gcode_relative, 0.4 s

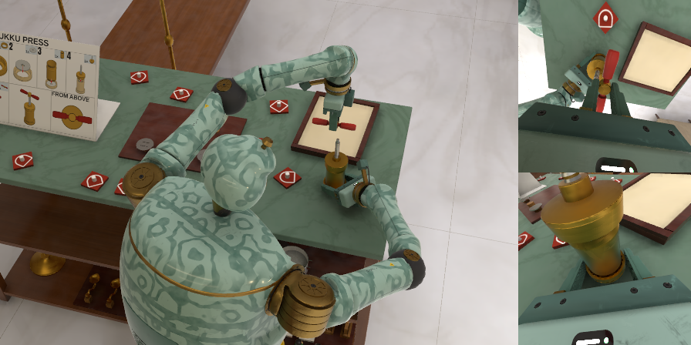R 617 75 17, 19 88 -44, 98 -21 0, 67. L 626 100 233, -1 0 -100, 89 45 -1, 21. Base. Camera -494 -708 1507, 49 48 -73, 68 -74 -3

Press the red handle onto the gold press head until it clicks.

T1 G91 G1 X0.0 Y0.0 Z0.0 A0.0 B0.0 C0.0 S57.0
T2 G91 G1 X2.7 Y-15.2 Z-6.4 A0.0 B0.0 C0.0 S0.5
